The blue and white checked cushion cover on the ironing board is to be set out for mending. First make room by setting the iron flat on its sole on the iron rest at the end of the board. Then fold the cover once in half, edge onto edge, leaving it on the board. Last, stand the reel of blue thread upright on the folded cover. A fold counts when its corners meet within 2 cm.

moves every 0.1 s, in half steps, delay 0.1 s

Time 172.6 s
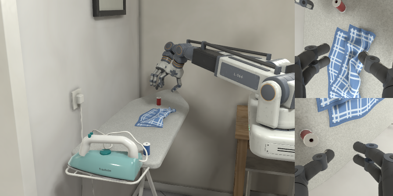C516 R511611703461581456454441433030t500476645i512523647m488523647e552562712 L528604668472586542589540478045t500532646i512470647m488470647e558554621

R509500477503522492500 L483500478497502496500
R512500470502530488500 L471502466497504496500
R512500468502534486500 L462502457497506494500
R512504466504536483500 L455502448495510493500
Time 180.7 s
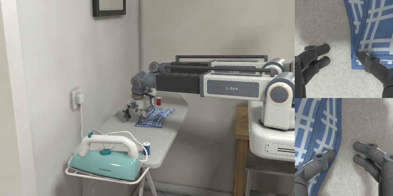C516 R491637665466589470407464499029t500476645i512523647m488523647e534580671 L484636629487591539590527465045t500532646i512470647m488470647e513578592

L503480506
L508480511t500499500
R500504500 L511486521
L512494527
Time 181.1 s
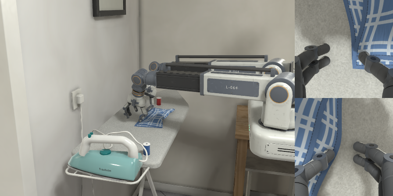C516 R491637665466589470407464499029t500476646i512523647m488523647e534580671 L485633631487591538590527465045t500532646i512470647m488470647e513576593

Rt500496501 L511504523
L508510515
L505514507
L502516502
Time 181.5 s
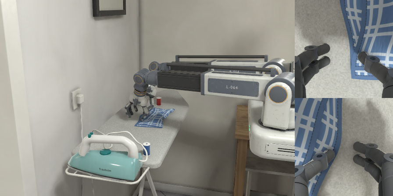C516 R491637665466589470407464499029t500476646i512523647m488523647e533580671 L487634635487591538590528465045t500532646i512470647m488470647e515576597

L500512498
L499506496
L497502494
Rt500495501 L496502488t500501500
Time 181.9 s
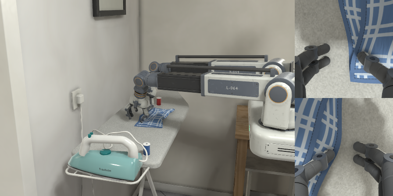C516 R491637665466589470407464499029t500476646i512523647m488523647e533580671 L487636635487591539590527465044t500531646i512470647m488470647e515578597

L494502485
L494502485
L496500484t500502500
L496500484t500503500
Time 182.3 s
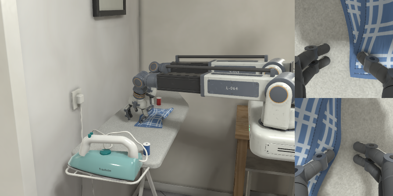C516 R491637665466589470407464499030t500476645i512523647m488523647e533580671 L486636632487591539590527465043t500530645i512470647m488470647e514579595

L496500484
L496500486
hold
hold
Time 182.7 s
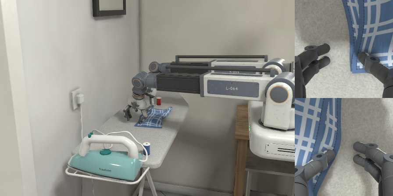C516 R491637665466589470407464499030t500476645i512523647m488523647e533580671 L485636630487591539590527465044t500531645i512470647m488470647e514579593

hold
Lt500502501
hold
R500494500 L500494498t500503501
R500482500 L500484498
R502470500t500496501 L500472498
R504462501t500501500 L501468496t500499500
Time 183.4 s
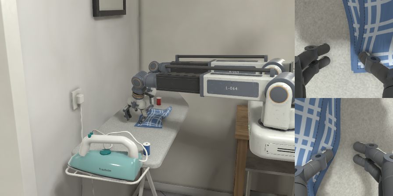C516 R490636665466589470407464499033t500473646i512523647m488523647e533579671 L485635630487591538590527465046t500533646i512470647m488470647e514577593

R508460513t500503499 L503466494
R510458527t500504499 L505464491
R515456540 L506458483t500499499
R519452552 L507450475
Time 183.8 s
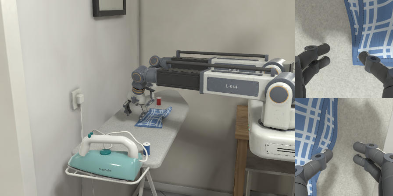C516 R491628668466589470407464499031t500474646i512523647m488523647e534572674 L485629629487591538590527465046t500533646i512470647m488470647e514572592

R522452556 L510446468
R522452558 L511444464
R526458559 L515448458505498495500
R529464563 L516452453511498490500
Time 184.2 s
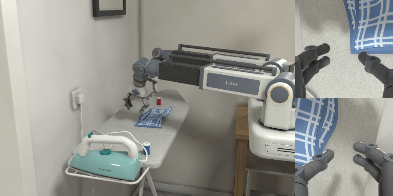C516 R496617681466589470407464499030t500475646i512523647m488523647e538563687 L487617622487591539590528465045t500532645i512470647m488470647e516561584

R529470563 L516458453515498488500
R528474561 L514462454514498486500
R525478551 L513472462513498488500
R519482538 L508478473509500493500
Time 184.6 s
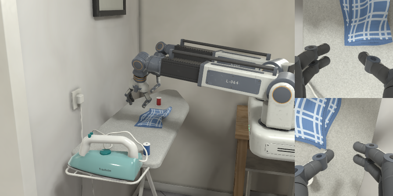C516 R501612693466589470407464499030t500475646i512523647m488523647e541559695 L490609614493588547592523469045t500532645i512470647m488470647e516558574

R513490518 L506486485
hold
R502498500 L502498498
hold
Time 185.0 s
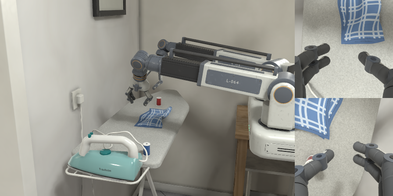C516 R503610698466589470407464499030t500475646i512523647m488523647e543557700 L491606610496586550593522470045t500532645i512470647m488470647e516556569

hold
R505504489504502499500
R507514479508504499500
R512526468514508496500
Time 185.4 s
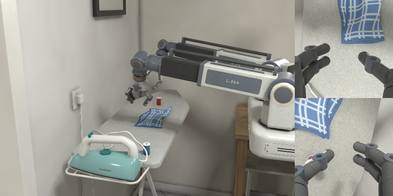C516 R503611698466589471407464499030t500475646i512523647m488523647e544558699 L491606610496587550593522470045t500532645i512470647m488470647e516556569

R515536462520510495500
R516542455524510497500
R516542455524510497500
R516540457522510495500
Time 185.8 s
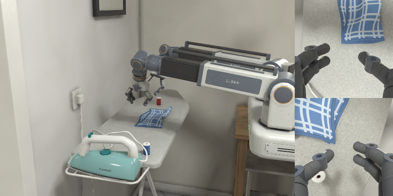C516 R506619691467593485406466500030t500475646i512523647m488523647e547562685 L491606610496587550593522470045t500532645i512470647m488470647e516556569

R513538462520510495500
R512538470514506498500
R511536478
R508530485502500500500
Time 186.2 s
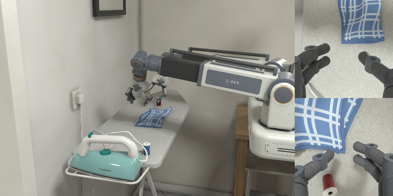C516 R509629683469595500405469502030t500475646i512523647m488523647e550571669 L491606610496587550593522470045t500532645i512470647m488470647e516556569

R507526489
R505520493
R504518497
R502516500
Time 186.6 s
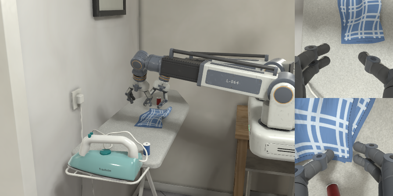C516 R510635681469595501405469501030t500475646i512523647m488523647e551575668 L491606610496587550593522470045t500532645i512470647m488470647e516556569

R502512500
R502506500
R504502497
R506502497
